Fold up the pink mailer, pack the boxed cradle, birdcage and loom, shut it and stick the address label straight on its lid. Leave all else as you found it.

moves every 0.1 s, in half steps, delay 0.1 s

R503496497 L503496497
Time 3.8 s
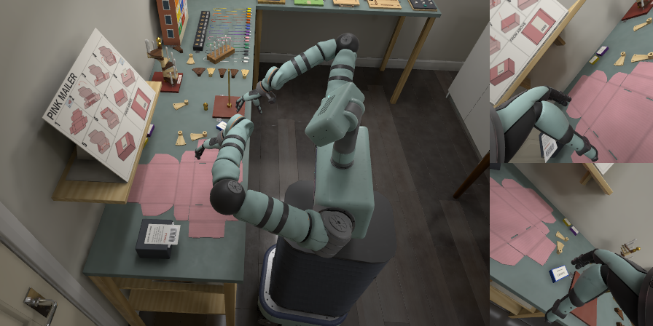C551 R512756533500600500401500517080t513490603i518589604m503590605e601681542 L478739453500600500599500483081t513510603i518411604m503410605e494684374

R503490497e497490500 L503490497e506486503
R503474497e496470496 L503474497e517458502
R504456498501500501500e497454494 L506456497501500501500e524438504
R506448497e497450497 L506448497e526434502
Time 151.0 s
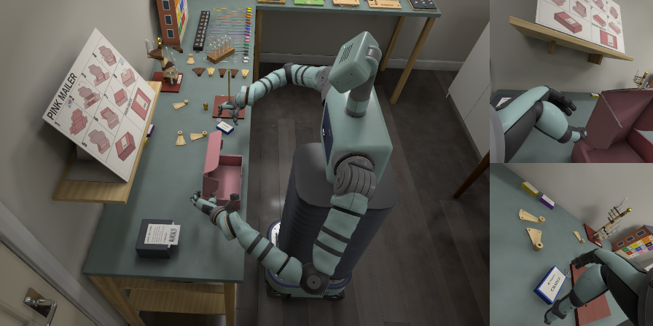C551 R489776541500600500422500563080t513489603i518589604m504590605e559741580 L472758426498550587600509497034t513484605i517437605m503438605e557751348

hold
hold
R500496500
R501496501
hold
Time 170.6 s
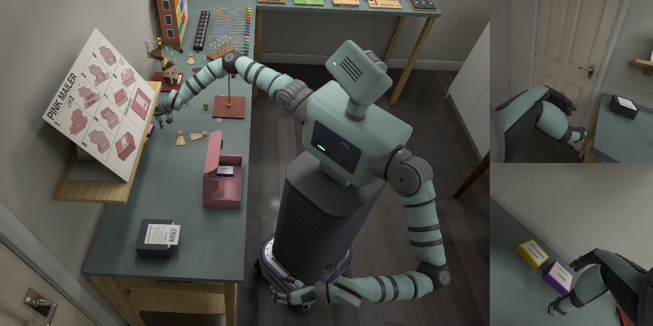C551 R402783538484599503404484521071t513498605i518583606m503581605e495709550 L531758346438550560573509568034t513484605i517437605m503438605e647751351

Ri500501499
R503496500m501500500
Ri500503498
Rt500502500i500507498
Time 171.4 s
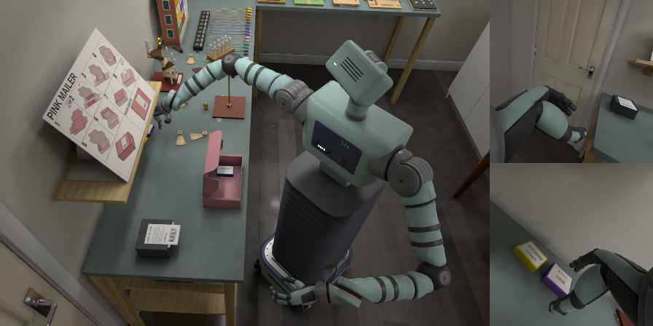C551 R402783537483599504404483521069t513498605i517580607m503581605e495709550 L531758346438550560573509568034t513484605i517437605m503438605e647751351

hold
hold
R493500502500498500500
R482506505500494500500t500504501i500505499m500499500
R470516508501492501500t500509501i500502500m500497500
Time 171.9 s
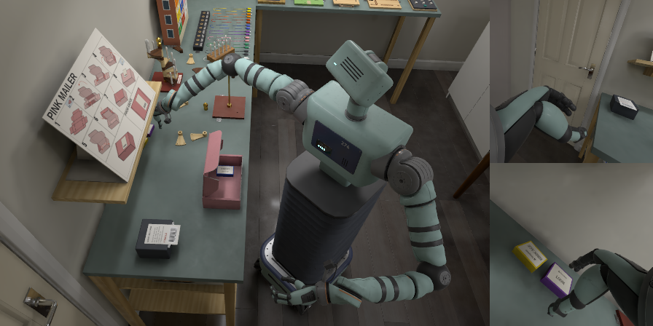C551 R400783538483599503403483520071t513497605i517579607m504582605e494711549 L532758346438550560573509568034t513484605i517437605m503438605e647751351

R466526512500490503500t500513501i500498500m500495500
R476532508
R489532503500498500500t500492499i500502499m500503500
R497522500t500489499i501503498m500504500
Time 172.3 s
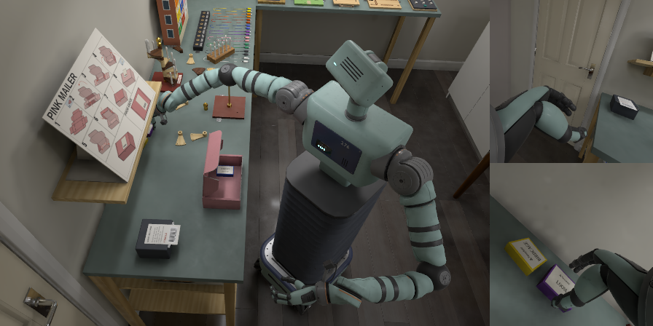C551 R394790539483598502403483514056t513509606i517578607m504577605e491721543 L531758346438550560573509568034t513484605i517437605m503438605e647751351

R500512500
hold
Rt500495499i500501500
hold
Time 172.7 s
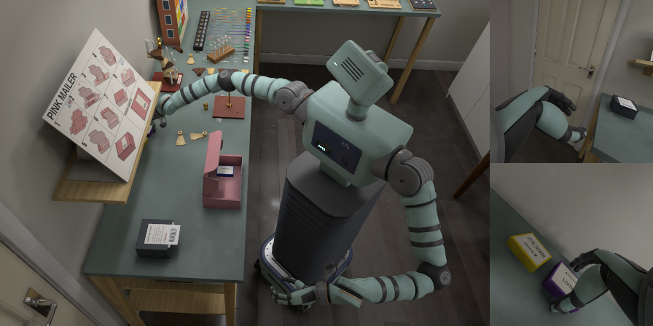C551 R394792539483599502402483514068t512501605i518581605m504581605e490723542 L532758346438550560573509568034t513484605i517437605m503438605e647751351

Rt501494499
Rt501499499i500496500m500497500
Rt501506500i500491500m500492500
Rt500510500i500488500m500488500
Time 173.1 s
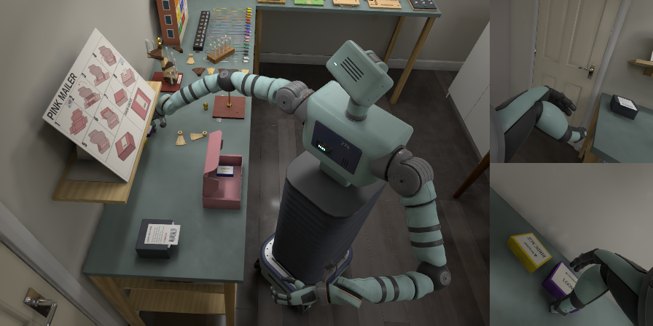C551 R393793539483599502402483514068t512500605i518581605m504581605e490723542 L532758346438550560573509568034t513484605i517437605m503438605e647751351

R501502501t500512500i500488500m500488500
Rt500512500i500495500m500493500
Ri500495500m500495500
Rt501501500i500499500m500499500
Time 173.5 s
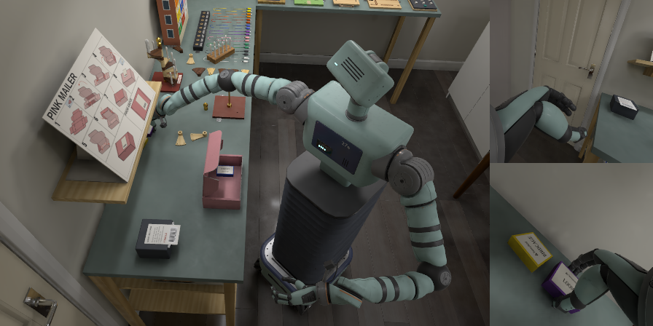C551 R394793539483599502402483514049t512507605i518568605m504568605e490723542 L532758345438550560573509568034t513484605i517437605m503438605e647751351

Rt501505500i500495500m500498500
Rt501510499i500493499m500497499
Rt501513499i500492499m500496499
Rt501514499i499492499m500495499
Rt501514499i499492499m500495499
hold
Ri500492499
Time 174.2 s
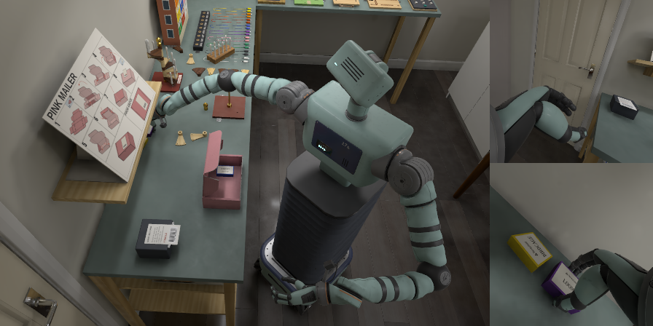C551 R394793539483599502402483514046t512507604i518566605m504566605e490723542 L532758346438550560573509568034t513484605i517437605m503438605e647751351

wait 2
R501488501
R504474501
R521458498
R542446491
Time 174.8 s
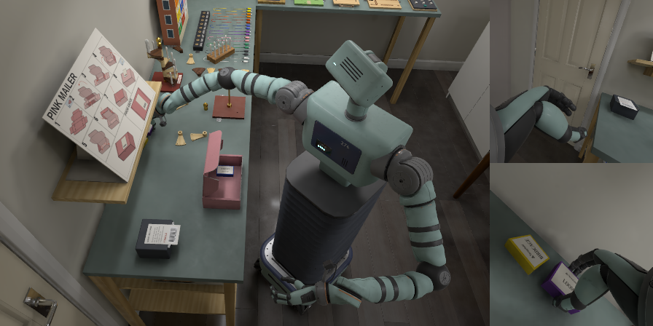C551 R394790539483599503402483514046t512508604i518566605m504566605e491721543 L531758346438550560573509568034t513484605i517437605m503438605e647751351

R563446486
R576454484
R568464484
R551474485
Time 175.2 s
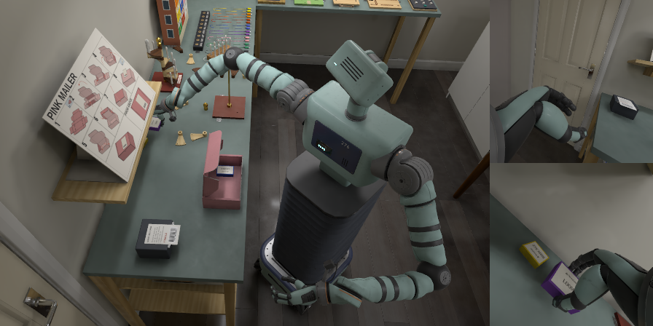C551 R409779536482598503403482514046t512508604i518566605m504566605e497699552 L532758346438550560573509568034t513484605i517437605m503438605e647751351

R528486491
hold
hold
hold
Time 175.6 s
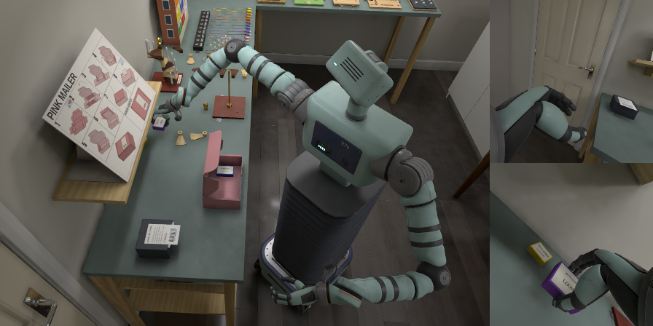C551 R412778535483598503403483514046t512508604i518566605m504566605e498694552 L531758346438550560573509568034t513484605i517437605m503438605e647751351

hold
hold
R506496500
hold
hold
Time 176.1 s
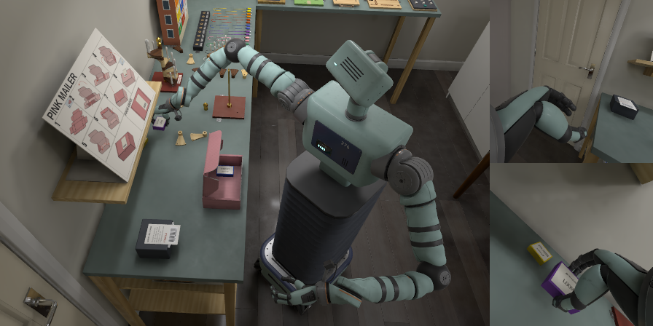C551 R412778535483599503403483514046t512508604i518566605m504566605e498694552 L532758346438550560573509568034t513484605i517437605m503438605e647751351

hold
B498502500
B491509500
R506492500 B481519500
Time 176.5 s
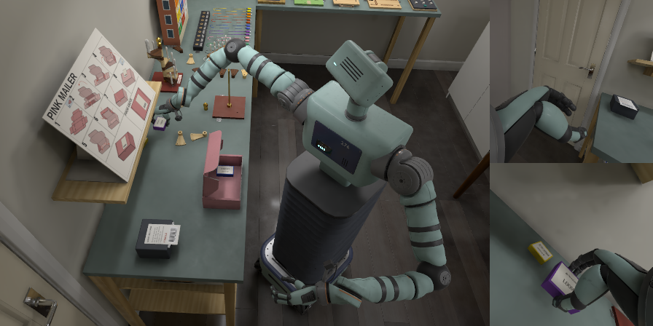C551 R413779535484599502402483514046t512508604i518566605m504566605e500694551 L532758346438550560573509568034t513484605i517437605m503438605e650751350

B472527500
B464534500
B459539500
B457541500
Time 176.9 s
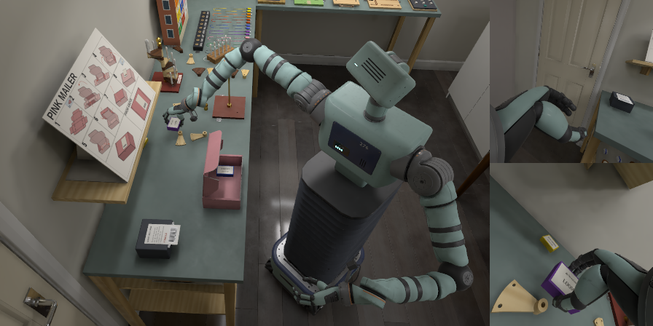C551 R432777534483599503403483514046t512508604i518566605m504566605e514692551 L552758345438550560573509568034t513484605i517437605m503438605e665751350

B458540500
B461538500
B467533501
B474525501
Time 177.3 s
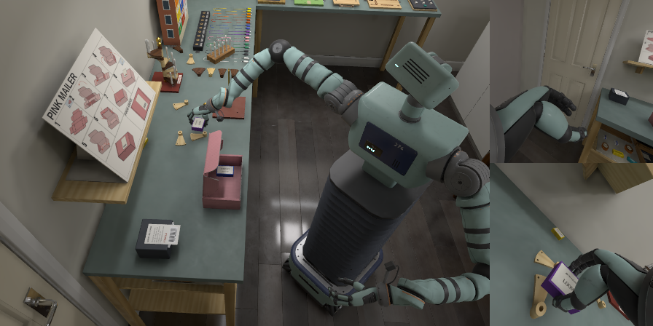C551 R460777534483598503403483514046t512508604i518566605m504566605e545694550 L580758344437550560573510568034t513484605i517437605m503438605e694751349

B483516500
B493507499
hold
hold
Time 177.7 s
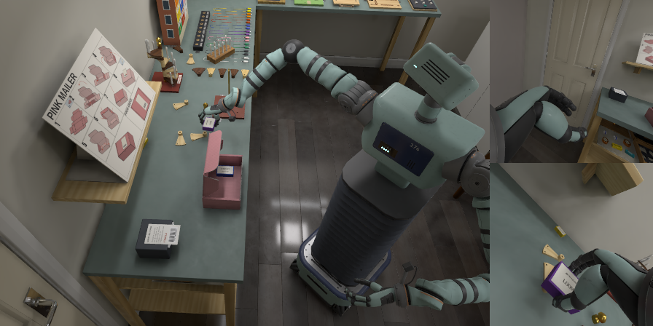C551 R467776534482598503403482514046t512508604i518566605m504566605e551694550 L586758344437550560573510568034t513484605i517437605m503438605e701751349

hold
hold
hold
hold
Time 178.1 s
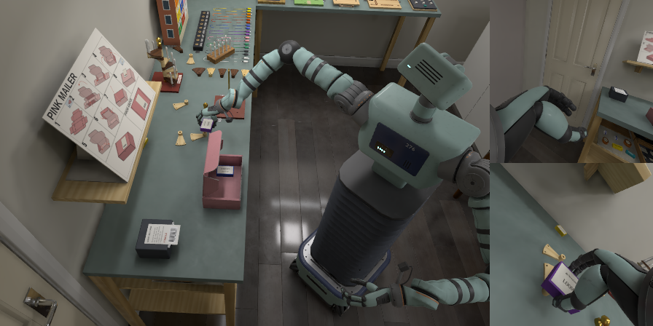C551 R465778534483599502403483514046t512508604i518566605m504566605e551694550 L584758344438550560573509568034t513484605i517437605m503438605e700751349

hold
hold
hold
R522492491
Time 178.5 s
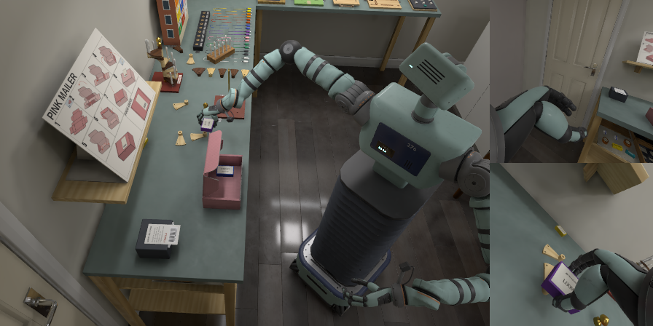C551 R465778534483599503403483514046t512508604i518566605m504566605e551694550 L585758344438550560573509568034t513484605i517437605m503438605e700751349

R549484481501498501500
R573482467500496500500
R591482457499494499500
R595480453499494499500
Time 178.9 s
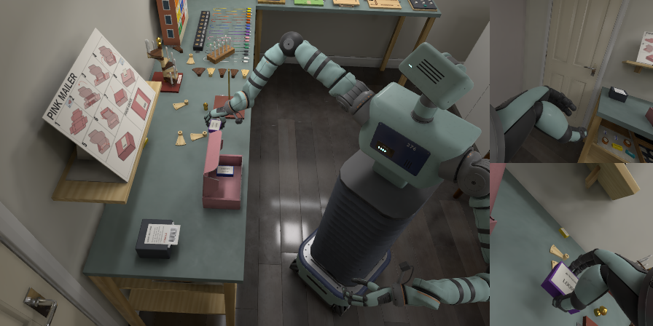C551 R477776528483598502402482512046t512508604i518566605m504566605e550681543 L585758344438550560573509568034t513484605i517437605m503438605e700751349

R589480450500496500500e514450480
R581482442500496500500e516472498
R572484431499496499500e511488503
R561488417500496497500
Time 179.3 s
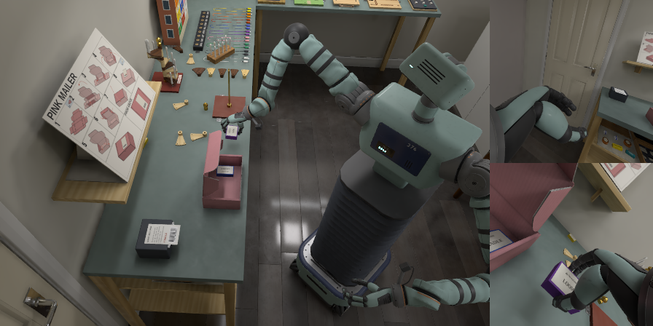C551 R497772513482598501402482508046t512508604i518566605m504566605e552669538 L585758344438550560573509568034t513484605i517437605m503438605e700751349

R549490408500496497500
R539492404500496500500
R531494402499496501500
R515494404
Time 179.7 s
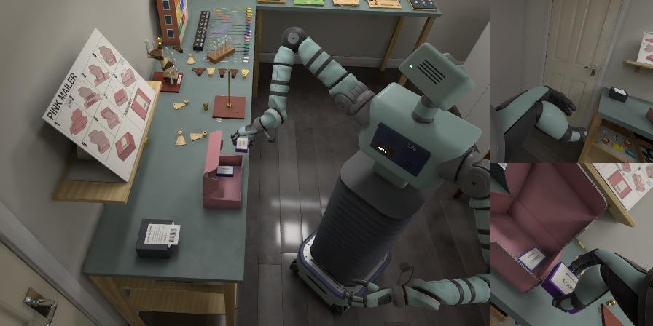C551 R505770495482598502402482506046t512508604i518566605m504566605e551675541 L585758344438550560573509568034t513484605i517437605m503438605e700751349

R499496405
R492500401
R491502394500498500500
R489500393
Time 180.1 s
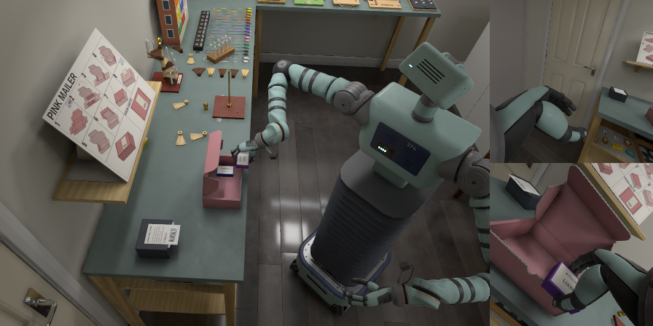C551 R504770470483599501402483505046t512508604i518566605m504566605e544721542 L585758344438550560573509568034t513484605i517437605m503438605e700751349

R488500397
R474502411
R456508433
R440516467
